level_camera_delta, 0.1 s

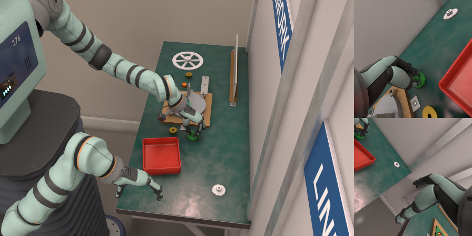R -90 765 512, 0 100 0, 100 0 3, 81, tips 13 -10 103, 18 89 104, 3 90 105. L 61 906 855, 0 100 0, -99 0 13, 5, tips 12 -30 104, 21 -46 105, 5 -49 105. Base. Camera 928, 0 70 72, 100 -1 0

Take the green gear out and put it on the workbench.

R500500500t500500500i500500500m500500500 L499504501500500500495t502492497i498506498m500504498 B500500500
